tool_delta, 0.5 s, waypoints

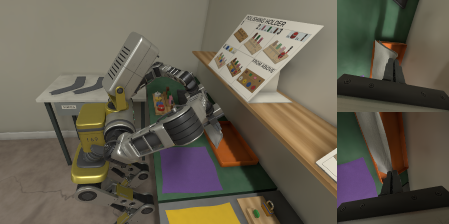R 279 491 632, 61 79 10, 78 -62 13, 3. L 243 492 842, 61 79 10, 78 -62 12, 2. Base. Camera 661, 4 55 83, 100 -8 0

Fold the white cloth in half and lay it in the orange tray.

R457549540466499501503 L457551540466500500500 B500500500
